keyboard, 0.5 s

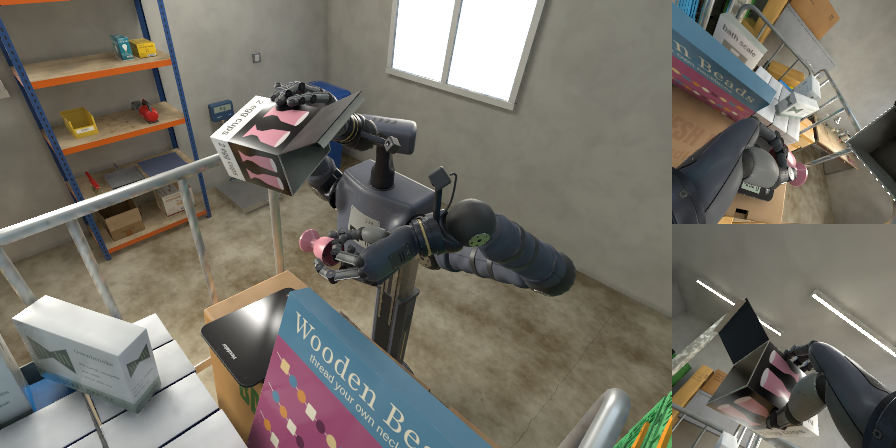R -66 263 613, -65 11 -75, -8 -99 -8, 83, tips 10 -1 125, 26 99 126, 0 94 128, -19 95 124, -30 104 103. L -3 405 479, -80 24 54, 49 -25 84, 14, tips 14 -28 126, 20 -35 98, 3 -80 128, -8 -32 94, -18 -35 86. Camera 2071, 1 60 80, 100 -1 0

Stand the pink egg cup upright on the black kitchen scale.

R> a5 r6 w4 k4 q3 l10 x15 L> a8 f31 w2 k18 e7 l4 x14
